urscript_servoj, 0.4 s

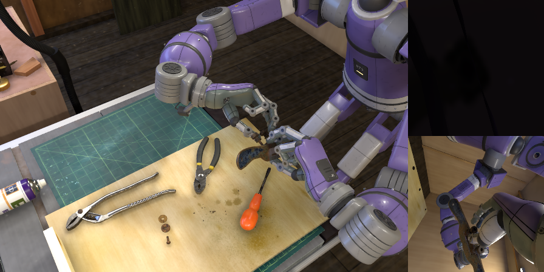R joints 109 16 -68 60 -25 86 28, 512 106 1059, 0 97 -24, -98 5 20, 21, tips 15 29 124, 23 65 125, 6 65 125, -10 40 66. L joints 74 25 6 82 116 -98 -74, 524 163 1055, 21 -82 -54, 31 58 -76, 22, tips 14 -32 123, 23 -65 125, 6 -72 126, -10 -43 55. Torso joints 357. Camera 892 459 1618, -37 -55 -75, -84 55 1
servoj([1.8980, 0.2712, -1.1864, 1.0501, -0.4360, 1.5037, 0.4861]) # right
rq_move(199) # right
set_thumb([0.015, 0.029, 0.124]) # right
set_index([0.023, 0.065, 0.125]) # right
set_middle([0.006, 0.065, 0.125]) # right
set_ring([-0.010, 0.040, 0.066]) # right
servoj([1.2905, 0.4404, 0.1012, 1.4388, 2.0320, -1.7140, -1.2867]) # left
rq_move(197) # left
set_thumb([0.014, -0.032, 0.123]) # left
set_index([0.023, -0.065, 0.125]) # left
set_middle([0.006, -0.072, 0.126]) # left
set_ring([-0.010, -0.043, 0.055]) # left
set_torso([0.357])

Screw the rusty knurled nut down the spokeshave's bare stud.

servoj([2.0445, 0.3012, -1.2066, 1.2304, -0.8513, 1.5150, -0.0139]) # right
rq_move(198) # right
set_thumb([0.015, 0.029, 0.125]) # right
set_middle([0.006, 0.066, 0.125]) # right
servoj([1.2904, 0.4407, 0.1019, 1.4399, 2.0334, -1.7135, -1.2857]) # left
rq_move(237) # left
set_thumb([0.015, -0.052, 0.115]) # left
set_index([0.022, -0.056, 0.122]) # left
set_middle([0.006, -0.057, 0.119]) # left
set_ring([-0.010, -0.042, 0.056]) # left
